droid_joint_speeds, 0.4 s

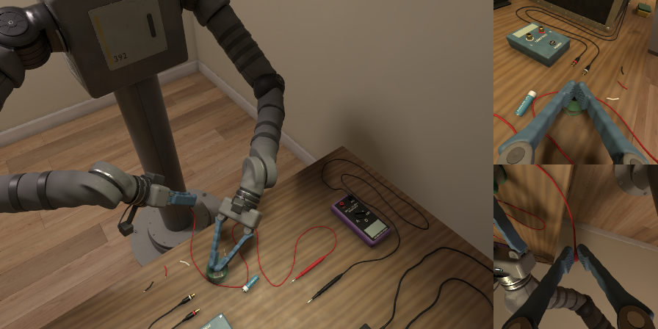R joints 59 56 -75 116 -104 63 -80, 442 -98 102, 1 64 -76, -92 -30 -27, 7. L joints 46 14 -62 75 -117 43 -45, 614 -138 48, 29 -80 -52, -94 -34 0, 0. Camera 924 -290 798, -51 42 -75, 64 77 -1

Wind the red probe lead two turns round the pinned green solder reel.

[-0.01, -0.34, -0.03, -0.33, -0.10, -0.01, 0.27, 1.00, 0.03, 0.11, 0.01, 0.19, -0.07, 0.07, 0.13, 1.00]
